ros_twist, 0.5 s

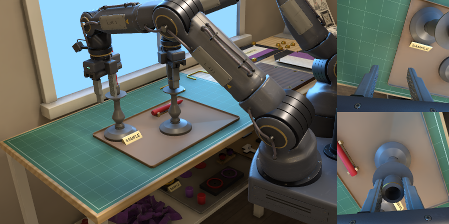R 528 -5 178, 0 0 -100, -87 49 0, 31. L 600 237 206, -1 -1 -100, 0 -100 1, 46. Base. Camera -233 1010 668, 56 -71 -43, -80 -59 -5

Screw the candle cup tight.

right_twist: {linear: {x: 0.000, y: -0.001, z: 0.000}, angular: {x: 0.00, y: -0.01, z: 1.23}}
right_gripper: {position: 0.043}
left_twist: {linear: {x: 0.000, y: 0.000, z: 0.000}, angular: {x: 0.00, y: 0.00, z: 0.00}}
left_gripper: {position: 0.046}
cmd_vel: {linear: {x: 0.000, y: 0.000}, angular: {z: 0.000}}
